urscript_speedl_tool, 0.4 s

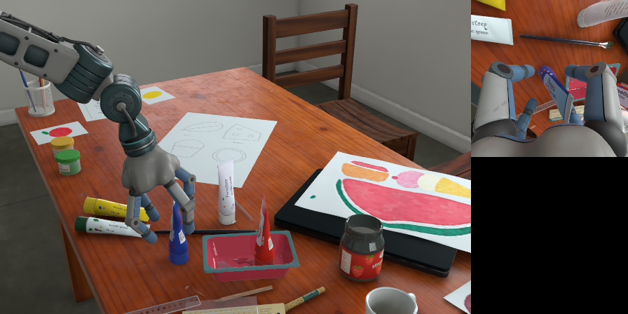R -134 591 881, 26 97 1, 72 -18 -67, 81, tips 0 -50 157, 50 0 157, 0 50 157, -50 0 157. Camera 686, -1 46 89, 100 1 0

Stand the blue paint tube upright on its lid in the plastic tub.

speedl(in_tool([0.011, 0.008, 0.004, 0.26, -0.26, 0.01]), a=5)
rq_move(184)
set_thumb([0.000, 0.036, 0.000])
set_index([-0.036, 0.000, 0.000])
set_middle([0.000, -0.037, 0.000])
set_ring([0.036, 0.000, 0.000])
